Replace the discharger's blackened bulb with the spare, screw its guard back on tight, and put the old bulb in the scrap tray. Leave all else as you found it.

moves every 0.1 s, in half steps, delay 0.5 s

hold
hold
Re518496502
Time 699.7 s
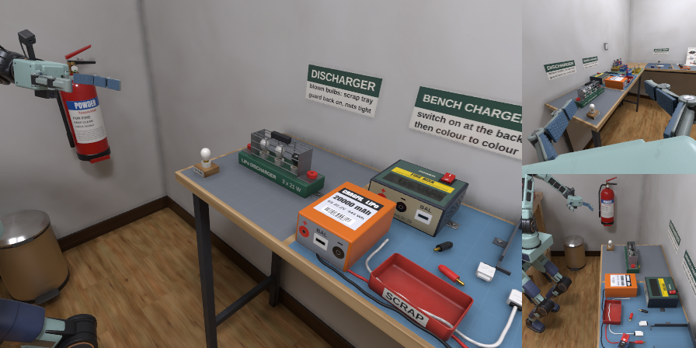C529 R409547428596507472474480406138e336484381

Re528494503
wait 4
B501500500
B510499500
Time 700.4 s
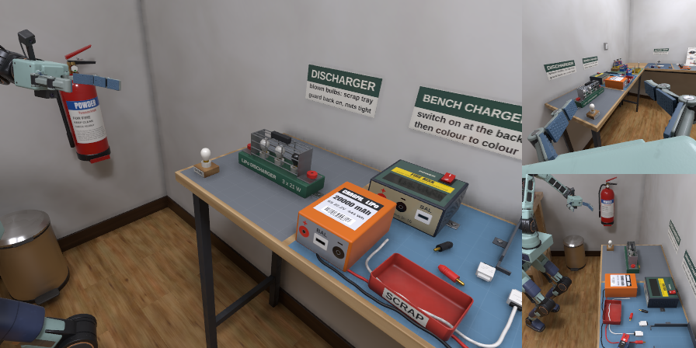C529 R410547428596507472474479406138e339483381

B525496500
B539494500
B549493501
B554493501
B551493500
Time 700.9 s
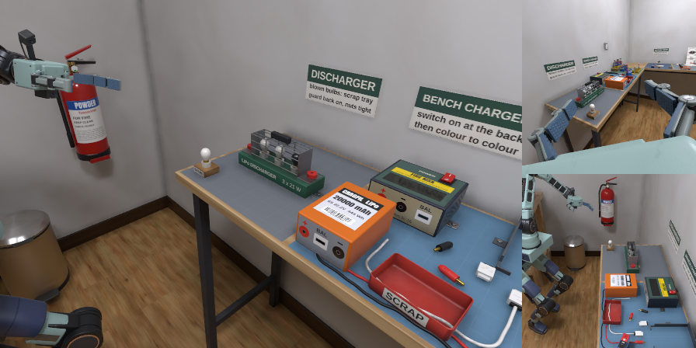C529 R410547428596507472474479406138e339483381

B542494500
B529496500
B514498500
hold
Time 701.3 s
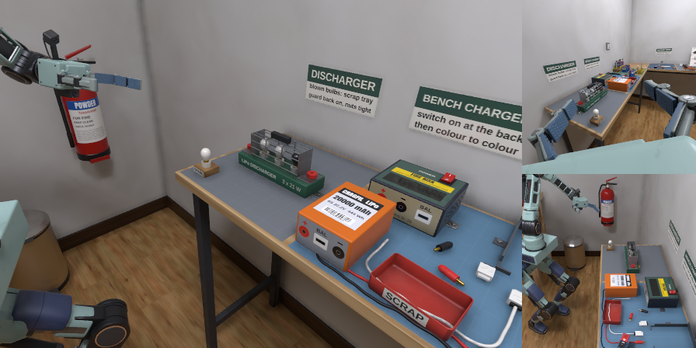C529 R424546431596507472474480406138e354483385

hold
hold
hold
hold
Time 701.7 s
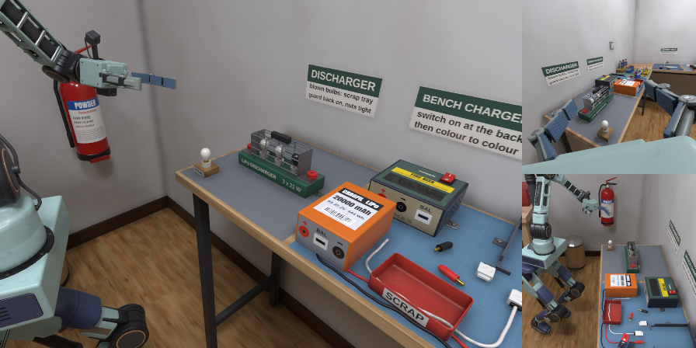C529 R443547436596508472474479406138e373483389

hold
R502502499504502501500
R508504494510506500500
R515508489516508500500
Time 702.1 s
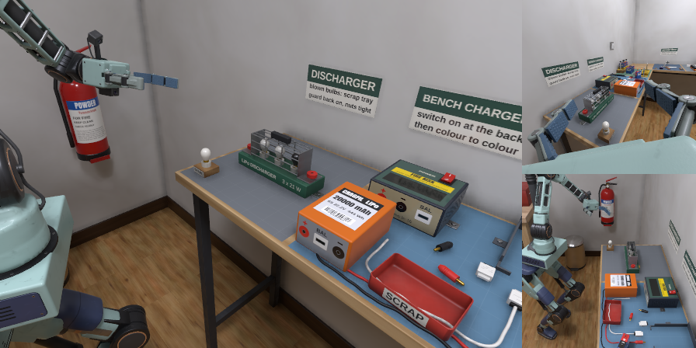C529 R443547436596507472474479406138e373483390

R520510486524512502500
R523514481534518502500e524496502
R529518476541524500500e530496503
R533520473548528499500e530496503
R534522471554532497500e531494501
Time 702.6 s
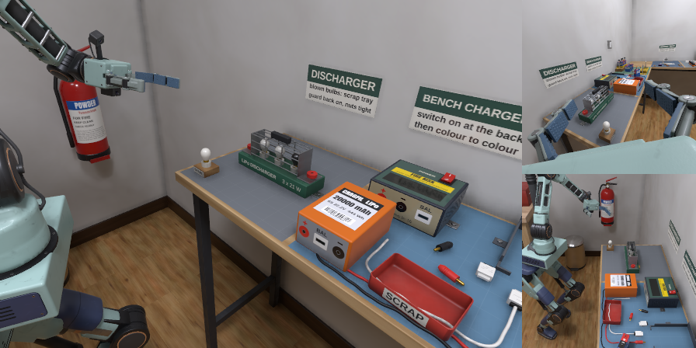C529 R444547435595509470472484405138e374483390

R535524467559538494500e533494500
R535526467562544493500e536496497
R535524466565550489500e538494495
R535524466568556484500e541492492
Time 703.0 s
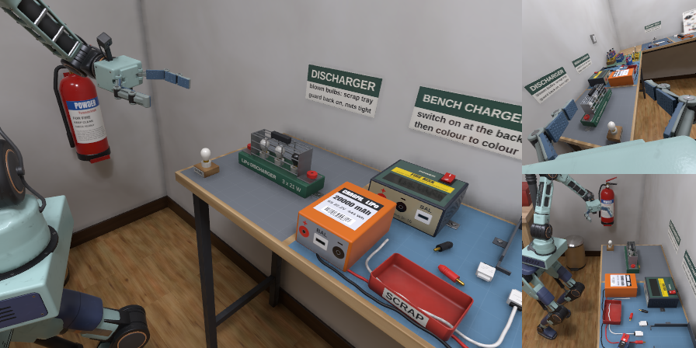C529 R450551431590519460457510410138e378483390

R535524467571560481500e542492490
R534524469569566478500e539494485
R534520471568570476500e539494485
R533516475566574473500e538494481
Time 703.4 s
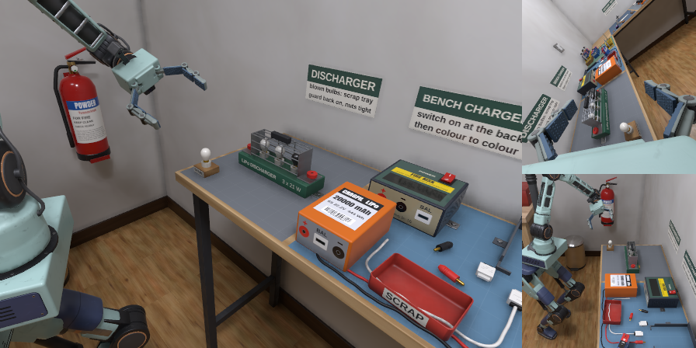C529 R458556424576537446435548441138e385482390

R533514482563578472500e536494480
R532512485561580472500e536494478
R532508494560582474500e533492473
R530504505560582476500e530494472
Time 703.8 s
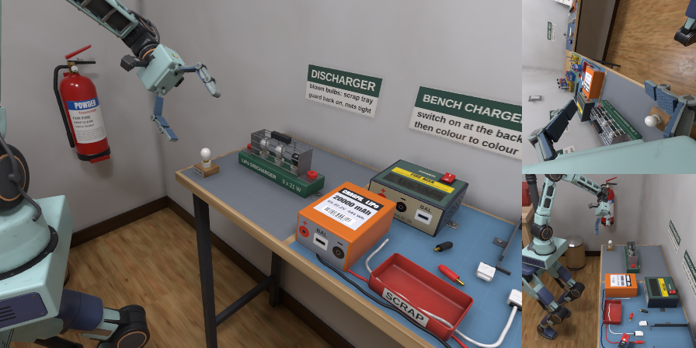C529 R466561417555558440433573509138e394480389

R528500521556578481500e527496474
R522494536555572487500e525494473
R518488550552566490500e521494474
R514482561549556494500e516496477
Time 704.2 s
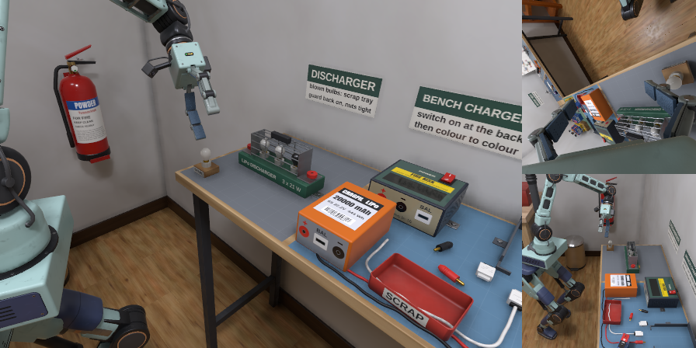C529 R472564414536575444467566567138e402479384

R509476564544544499500e512496478
R507470564541536502500e509496480
R504470559536530503500e507498481
R502472550530524503500e504498484
